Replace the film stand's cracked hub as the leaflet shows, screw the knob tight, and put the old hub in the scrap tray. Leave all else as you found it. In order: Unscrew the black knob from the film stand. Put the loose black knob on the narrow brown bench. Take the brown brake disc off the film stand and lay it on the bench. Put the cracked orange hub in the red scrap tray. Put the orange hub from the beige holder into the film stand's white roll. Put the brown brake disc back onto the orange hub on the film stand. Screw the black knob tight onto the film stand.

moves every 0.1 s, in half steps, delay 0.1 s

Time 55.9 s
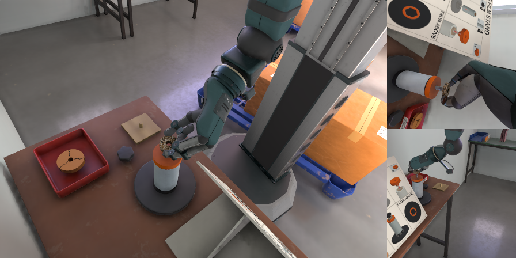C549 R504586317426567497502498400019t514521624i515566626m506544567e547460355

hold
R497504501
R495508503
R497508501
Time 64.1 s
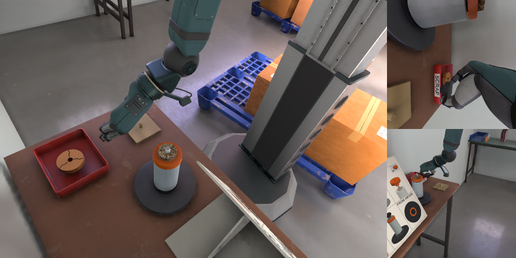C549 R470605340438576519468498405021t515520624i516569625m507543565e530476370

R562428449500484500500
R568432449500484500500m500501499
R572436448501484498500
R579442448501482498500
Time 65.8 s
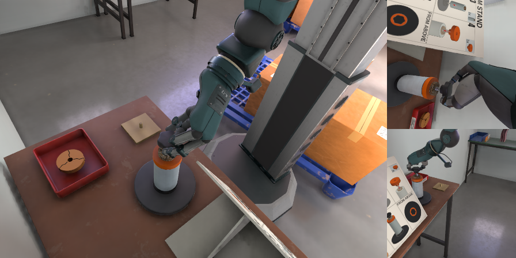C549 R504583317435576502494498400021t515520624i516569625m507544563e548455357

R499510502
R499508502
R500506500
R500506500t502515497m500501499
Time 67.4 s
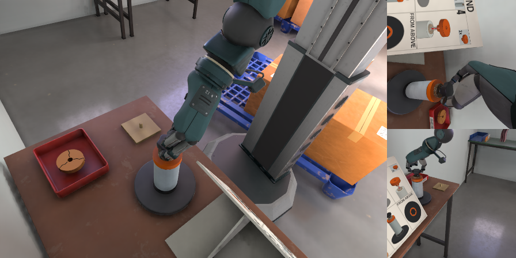C549 R503586317460591510472498404022t513520624i515569625m507545562e547453359

R494500498491526476500
R496500499491528478500
R496500501490528480500
R496500501490528480500
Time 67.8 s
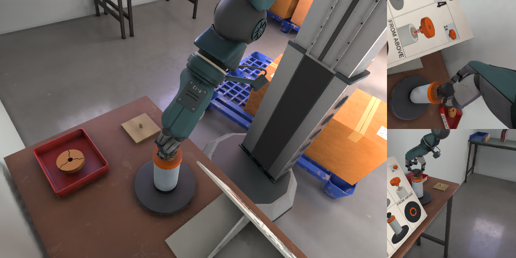C549 R503586317477597510453498412022t513520624i516568625m507545562e547452360

R497500501489528482500t506516497
R497502501487528481500
R497502501487528483500
R497502501488526485500
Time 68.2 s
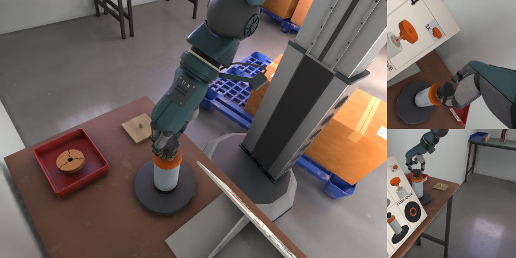C549 R503586317492600504436498423022t514520624i516569625m507545562e546451361

R498502499489522488500
R500502500492516491500
R500502500495508496500
hold
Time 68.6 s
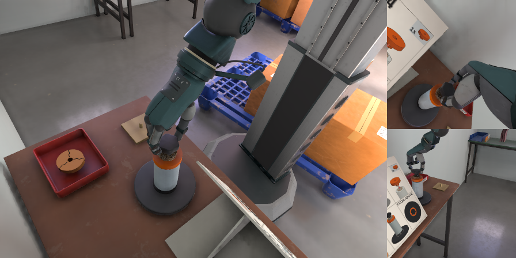C549 R502586317498600499427498431022t514520624i516568625m507545562e545451362

hold
R503502499t504512498i501490497
Rt501504499i500497499
R504502499t500499500i500501500
R506502502t500497500i500503500
Rt501495500i501504500
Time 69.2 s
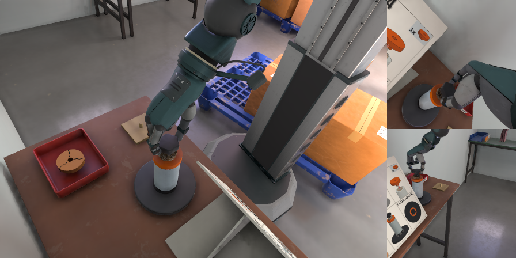C549 R503586317498600499427498432025t514519624i515572625m507545562e545451362

R504500508t501489500i501513500m500499505
R501498528500504500500t500493500i500514500m500499506
R501494547500508500500t500496500i500510500m500500506
R509494547i499501500m500500506
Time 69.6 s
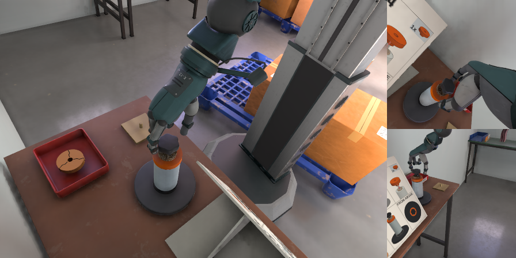C549 R504585323498600499425498434039t515510624i515586626m507544568e545450364

R523498539500504500500m500500505
R537500523500500500500i500496500m500499504
R544500506500494500500i501494500m500499503
R543502485502490501500i503492500
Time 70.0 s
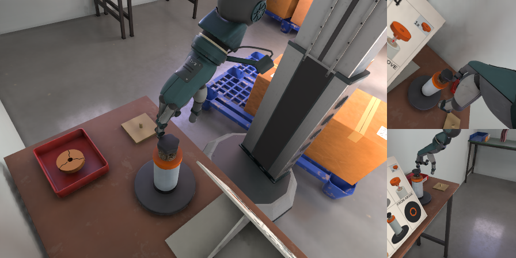C549 R509585329498600498425497434040t515510624i512586625m507544574e545447365

R537502466503488499500
R522506453503490499500i504497500
R500504449500492500500
R479504463500498500500i501509501
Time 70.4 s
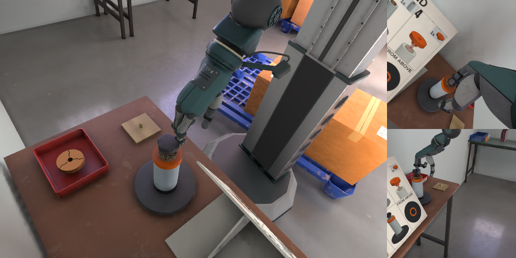C549 R514585322498600499429498429032t515510624i517573624m507543574e548448361

R465500480500502500500i500511501
R458500500500506500500i499512501
R457502521500510500500i498511500
R468502540500510500500
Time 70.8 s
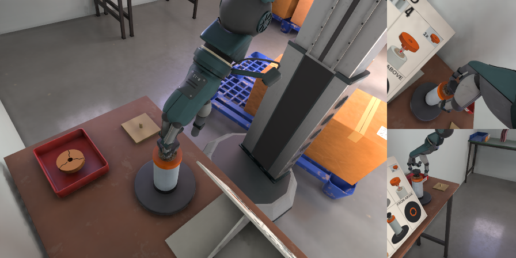C549 R507585320498600499427498432040t515511624i518589625m507543574e546450362

R485500545500510500500
R508500539i497495500
R525500527i497493500
R535500510500496500500i498491501
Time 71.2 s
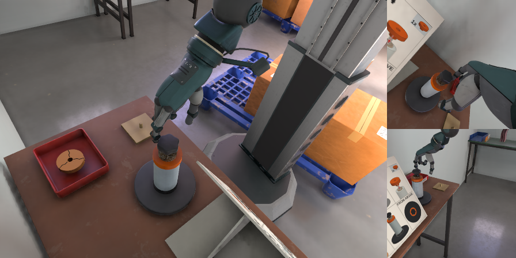C549 R507585328498600498424498435042t515510624i513591625m507543574e545448365

R540500493500492500500i500490501
R539500473502488501500i502491501
R531504458503488499500i503493500
R513506448503490499500
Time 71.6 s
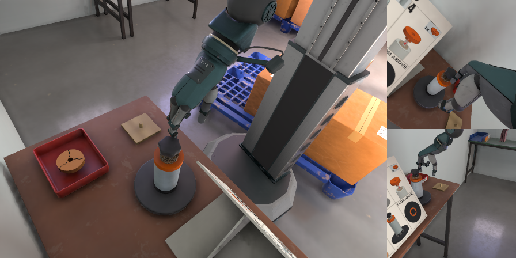C549 R514585325498600499428498431033t515510624i514573625m507543574e547448363

R489502452500494500500i501507501
R470502471500500500500i500510501
R459502490500504500500i499512501
R456502511500508500500i498513500
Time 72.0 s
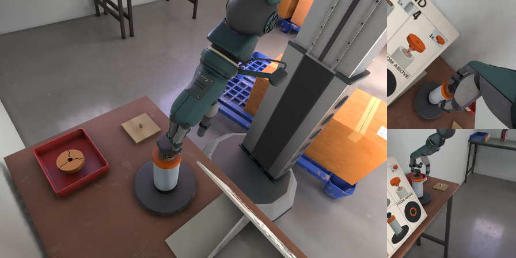C549 R510585319498600499429498430034t515511624i518576626m507543574e548449361

R460504531500510500500i498512500
R474502546500510500500
R495500547500508500500i498498500
R516498533i498495500
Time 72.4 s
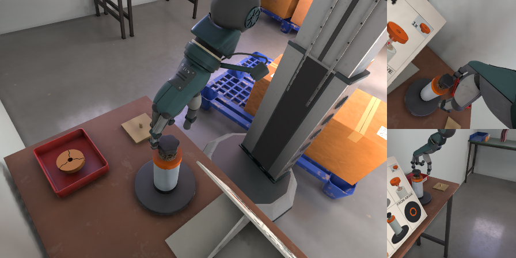C549 R505586326498600499425498434041t515510624i515590625m507543574e544449365

R532500519500500500500i499494500
R538500500500494500500i500493500
R541500484500490500500i502492500
R533502465502488501500i503493500
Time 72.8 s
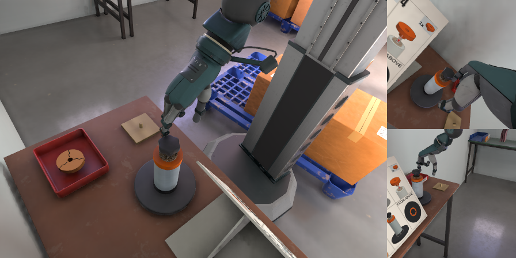C549 R511585328498600498426497433039t515510624i512585625m507543574e546447364

R523506449503488499500i503494500
R501504448
R477504461i501508501
R464502482500502500500i500511501
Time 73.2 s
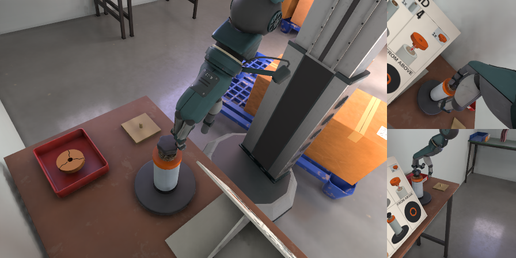C549 R513586320498600499430498429032t515510624i517572624m507543574e548449361

R458502500500506500500i499513501
R457502521500510500500i498512501
R466502539500512500500i497506500
R485500545500510500500i498499500
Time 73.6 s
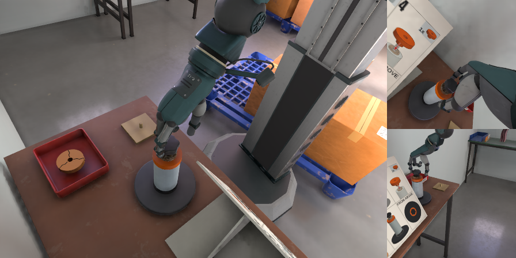C549 R505586322498600499426498433041t515511624i517591625m507543574e545450363

R505498542i498495500
R525498527i498494500
R537500510500496500500i499493500
R539500492500492500500i501492500
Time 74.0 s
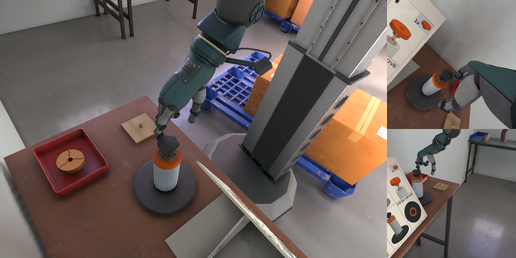C549 R509586329498600499425498434040t515510624i512588625m507543574e545448365

R539500473500490500500i503492501
R530504455501488498500i503494501
R514506446503490499500i503499501
R488504454i501507501
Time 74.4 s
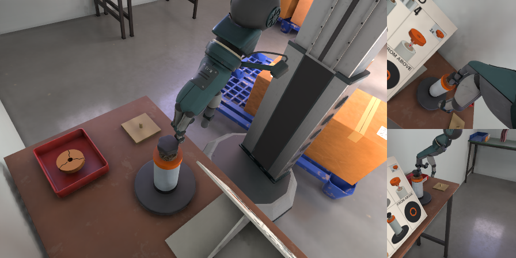C549 R514586323498600499429498430033t515510624i516573625m507543574e548449361

R468502468500500500500i500510500
R459500490500504500500i499511500
R455502508500508500500i498513500
R468502514i498509500
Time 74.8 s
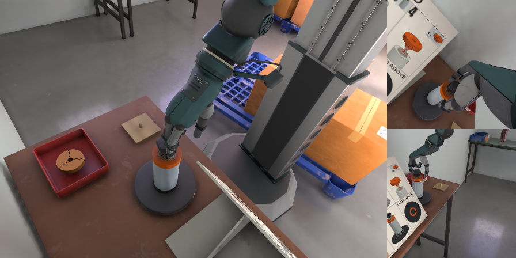C549 R508586319498600499428498431039t515511624i518586626m507543574e547450361

hold
Ri498499500
Ri498497500
R497500503i498495500
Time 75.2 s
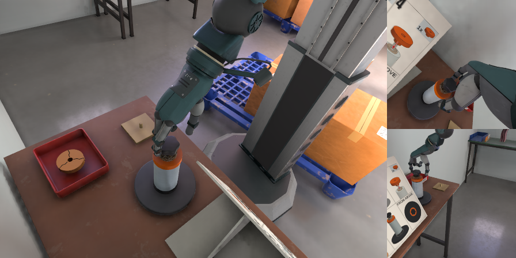C549 R506586320498600499427498432041t515510624i515589625m507543574e546451362

R492500518500504500500i499494500
R490498535500508500500i499493500
R501498540i500493500
R515500537500504500500i500492500
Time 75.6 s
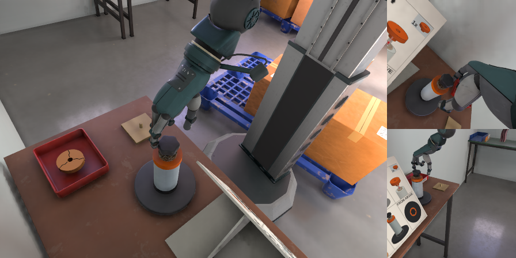C549 R505586326498600499425498434039t515510624i513586625m507543574e544450365

R528500522500500500500i501493500
R537500504500496500500
R537500485500492500500i502499500
R534502467500490500500
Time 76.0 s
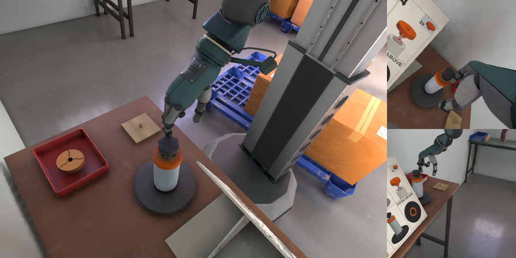C549 R511586329499600499426498433034t515510624i514577625m507543574e546448364

R520502454500490500500i502504500
R501502452500492500500i502508501
R481502462i501511501
R467502474500500500500i500514501
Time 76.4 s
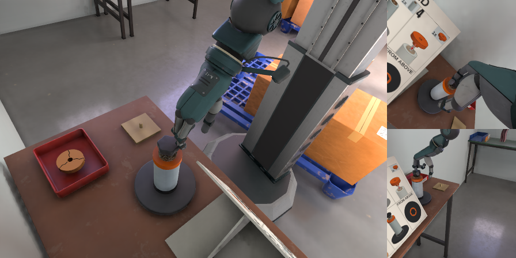C549 R513586320498600499429498429033t515511624i518574625m507543574e548449361

R460502495500504500500i499514500
R454502516500508500500i499511500
R463502534500510500500i498505500
R479500544500510500500i498499500
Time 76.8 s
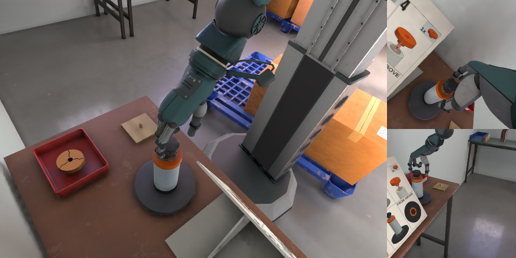C549 R505587322498600499426498432042t515510624i517591625m507543574e545451363

R502498539i497496500
R514498532500504500500i498494500
R513500519i498493500
R506500508i500492500
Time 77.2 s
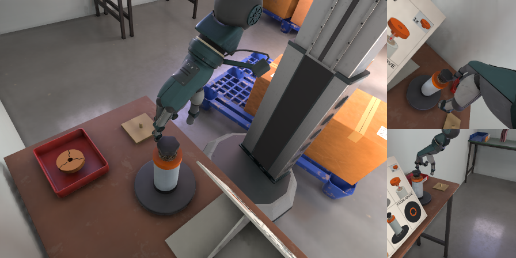C549 R507587329498600499424498435040t515510624i514587625m507543574e544449365

Ri500494500
Ri501496500
R503500499i501500500
R515500499500498500500
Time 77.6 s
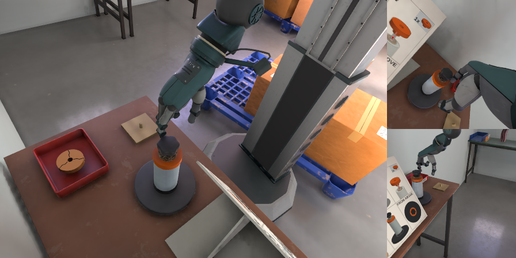C549 R507586329498600499424498435037t515510624i514582625m507543574e544449365

R529498495500494500500i501501500
R535500484500492500500
R535500472500490500500i503500501
R526502460500490500500i503502501
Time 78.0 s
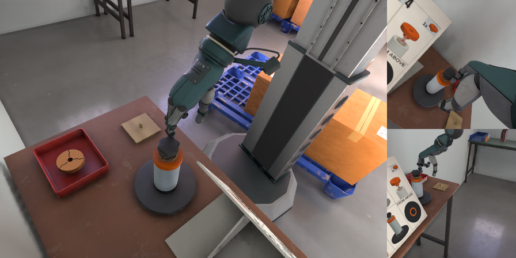C549 R513586328499600499427498432034t515511624i514577625m507543574e546448363

R511502455500492500500i503507501
R502502469500494500500i502510500
R499500485i500512500
Ri499509500
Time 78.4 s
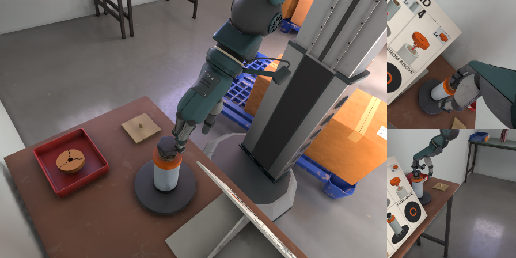C549 R515587321498600499430498429037t515511624i517582625m507543574e548449361

hold
R501500498t500503500i498499500
R508504496500498500500t501505500i499496500m500500499
R515506492t501510499i499490499m500500497
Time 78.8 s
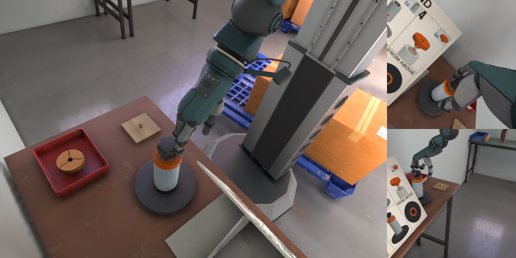C549 R515587321498600499430498428036t515513624i516584626m507543574e549449360

R500502481500498500500t501514499i500486499
R477500469t501514498i501486498m500500497
R459500471500502500500t499494501i499504500m500500502
R451498483500504500500
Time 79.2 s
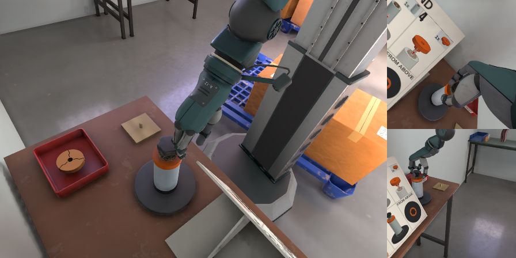C549 R512587316498600499431498428017t516525623i516571624m507543571e548451359

R451498502503500503500i499509501
R457498515508492509500
R477500511513476517500
R494500504518462523500
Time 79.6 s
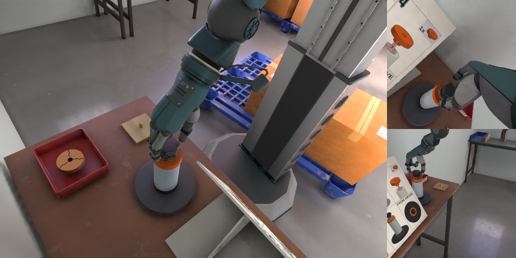C549 R503587317492600504436498423032t515514625i515580625m507543574e546452361

R504500499520456530500
R507500498518454534500
R508504501516454535500
R508504501514456539500
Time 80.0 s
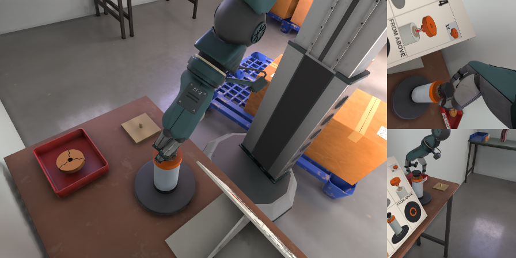C549 R503587317466593510465498406032t515514625i515580625m507543574e547453359

R508504503511460542500
R508504503509464543500
R508504503504472537500
R504504501503482528500
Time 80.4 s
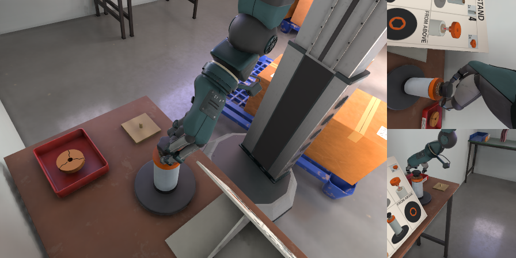C549 R504587317438578503492498400032t515514625i515580625m507543574e547457357

R501502503501490515500
R500500500
hold
hold
Rt500507500i500494500
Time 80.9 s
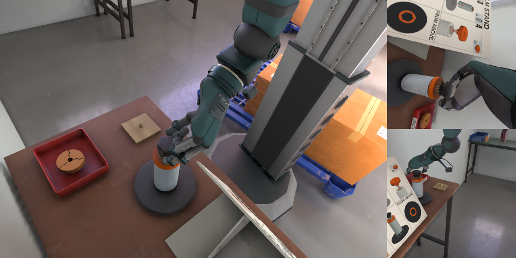C549 R504587317433574501496498400032t515514625i515580625m507543574e547459356

Rt500513500i500488500
Ri500488500
Rt500503499i500497499
Rt501509498i501493498m500500498
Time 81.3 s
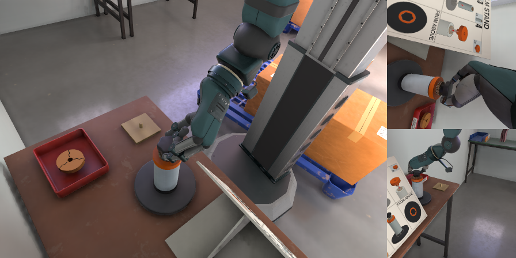C549 R504587317433574501496498400021t515521625i515572625m507543574e547459356

Rt502518495i502484496m500500497
Rt502522494i503481495m500500497
Rm500500497
Rt502523494i503479494m500500497
Rm500500497
Rm500500497
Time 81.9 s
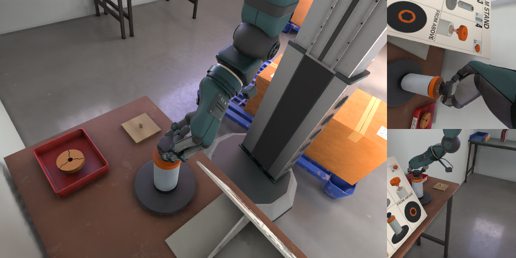C549 R504587318433574501496498400019t515523624i516571625m507543569e547459356

hold
Rm500500497
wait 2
R500500500500504494500m500501498
R498498499500508487500
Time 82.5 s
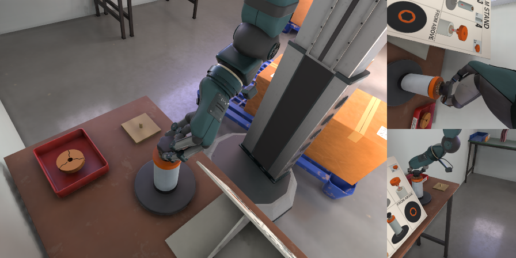C549 R504587318433574501496498400019t515523624i515570625m507544565e547459356

R498498499499514478500
R496496499497520472500
R496496499495524471500
R496496499494524473500
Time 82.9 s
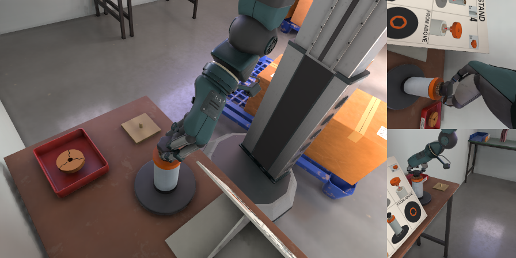C549 R504587317447585507484498401020t514523624i516570625m507545563e547455358

R494496498494526473500
R494498498493528472500t505523494
R494498500491528476500
R494498500491528478500
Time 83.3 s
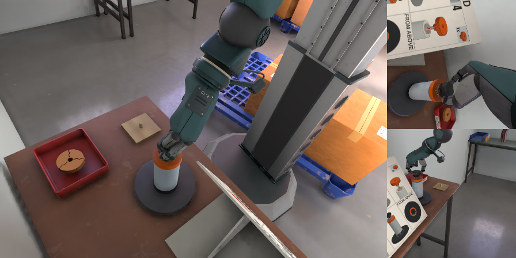C549 R503587317467594510465498406020t513522624i516570625m507545563e547453359

R496498501491530478500
R495498503490528480500
R496500501491524484500
R497500501493518489500t507523494
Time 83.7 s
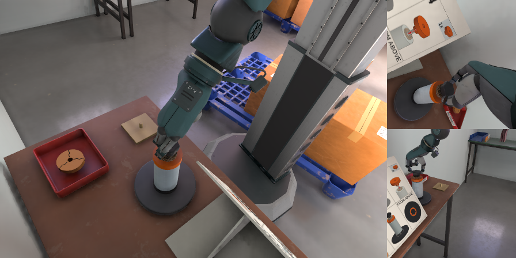C549 R503587317483598508446498416020t513523624i516570625m507545563e546452361

R497500501496510494500
hold
R500500500
hold
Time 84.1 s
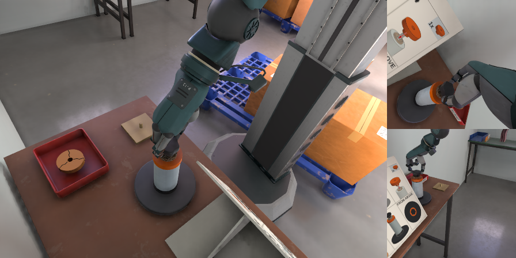C549 R503587318487599507441498419020t513522624i516570625m507545563e546452361

Rt508527492i502477493
R500500500497506497500t508531490i503473491
R497500501494512494500t508532489
R497500501491518489500
R497500501490524486500t508532489
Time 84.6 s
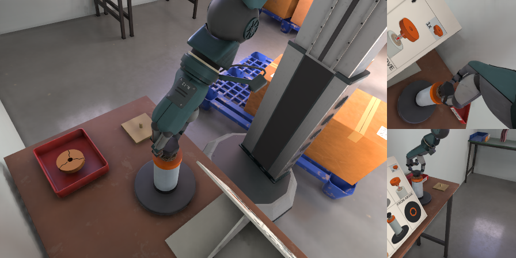C549 R503587318491599505437498423019t514523624i515570625m507545563e545452361

R495502503487526487500
R495502503485528487500
R497502503485528487500
R497502503485526489500
